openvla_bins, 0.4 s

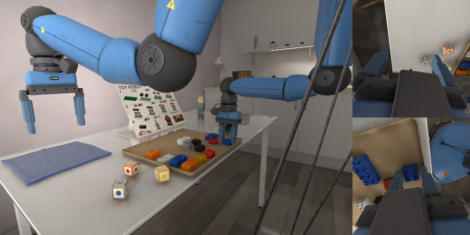R 221 92 819, 3 98 19, 75 10 -66, 41. L -287 15 464, 3 98 19, 71 -15 69, 94. Base. Camera 276, -3 -98 -19

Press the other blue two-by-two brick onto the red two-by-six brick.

128 128 128 128 128 128 4 128 128 128 128 128 128 255 128 128 128
